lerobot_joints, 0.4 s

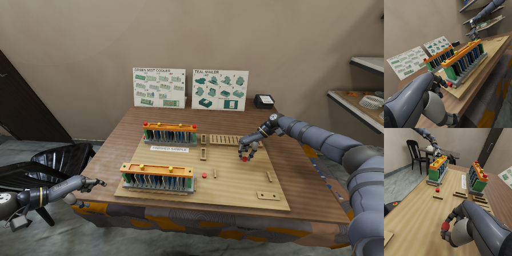R joints 66 56 -81 62 128 -79 -64, 499 -345 877, -40 16 -90, 38 93 0, 7, tips 15 31 124, 15 62 125, 7 44 67, -10 40 59, -21 40 54. L joints 3 78 -29 101 138 -38 -66, 436 315 882, 2 -43 -90, -69 65 -32, 47, tips 15 -4 124, 15 -88 126, 6 -43 74, -10 -40 66, -22 -39 59. Torso joints 718. Base. Head -10 41. Camera 133 -15 1437, 74 -13 -66, -18 -98 0
{"right_j1.pos": 65.6, "right_j2.pos": 56.3, "right_j3.pos": -81.4, "right_j4.pos": 62.3, "right_j5.pos": 128.2, "right_j6.pos": -79.3, "right_j7.pos": -64.3, "right_grip.pos": 7, "right_thumb_x.pos": 15.1, "right_thumb_y.pos": 30.8, "right_thumb_z.pos": 124.0, "right_index_x.pos": 15.3, "right_index_y.pos": 61.8, "right_index_z.pos": 125.3, "right_middle_x.pos": 6.7, "right_middle_y.pos": 43.8, "right_middle_z.pos": 66.7, "right_ring_x.pos": -9.7, "right_ring_y.pos": 39.8, "right_ring_z.pos": 59.0, "right_little_x.pos": -21.1, "right_little_y.pos": 39.7, "right_little_z.pos": 53.5, "left_j1.pos": 3.4, "left_j2.pos": 77.7, "left_j3.pos": -28.6, "left_j4.pos": 100.9, "left_j5.pos": 137.6, "left_j6.pos": -38.5, "left_j7.pos": -65.8, "left_grip.pos": 48, "left_thumb_x.pos": 14.6, "left_thumb_y.pos": -4.4, "left_thumb_z.pos": 124.4, "left_index_x.pos": 14.5, "left_index_y.pos": -88.4, "left_index_z.pos": 125.5, "left_middle_x.pos": 6.2, "left_middle_y.pos": -43.4, "left_middle_z.pos": 74.0, "left_ring_x.pos": -9.9, "left_ring_y.pos": -40.2, "left_ring_z.pos": 65.9, "left_little_x.pos": -21.6, "left_little_y.pos": -39.2, "left_little_z.pos": 59.4, "t1.pos": 717.7, "forward.pos": 0.0, "left.pos": 0.0, "turn_left.pos": 0.0, "pan.pos": -10.2, "tilt.pos": 41.3}

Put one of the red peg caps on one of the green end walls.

{"right_j1.pos": 66.8, "right_j2.pos": 62.8, "right_j3.pos": -81.9, "right_j4.pos": 89.3, "right_j5.pos": 123.3, "right_j6.pos": -60.0, "right_j7.pos": -38.0, "right_grip.pos": 0, "right_thumb_x.pos": 16.4, "right_thumb_y.pos": 47.5, "right_thumb_z.pos": 119.0, "right_index_x.pos": 17.7, "right_index_y.pos": 45.0, "right_index_z.pos": 119.3, "right_middle_x.pos": 6.7, "right_middle_y.pos": 43.8, "right_middle_z.pos": 63.0, "right_ring_x.pos": -9.7, "right_ring_y.pos": 40.8, "right_ring_z.pos": 56.7, "right_little_x.pos": -21.3, "right_little_y.pos": 41.0, "right_little_z.pos": 51.0, "left_j1.pos": 3.3, "left_j2.pos": 77.6, "left_j3.pos": -28.6, "left_j4.pos": 100.8, "left_j5.pos": 137.6, "left_j6.pos": -38.4, "left_j7.pos": -66.0, "left_grip.pos": 49, "left_thumb_x.pos": 14.5, "left_thumb_y.pos": -4.5, "left_thumb_z.pos": 124.4, "left_index_x.pos": 14.6, "left_index_y.pos": -89.2, "left_index_z.pos": 125.5, "left_middle_x.pos": 6.2, "left_middle_y.pos": -43.8, "left_middle_z.pos": 73.5, "left_ring_x.pos": -9.9, "left_ring_y.pos": -40.2, "left_ring_z.pos": 65.5, "left_little_x.pos": -21.4, "left_little_y.pos": -39.2, "left_little_z.pos": 59.4, "t1.pos": 719.0, "forward.pos": 0.0, "left.pos": 0.0, "turn_left.pos": 0.0, "pan.pos": -10.2, "tilt.pos": 41.3}
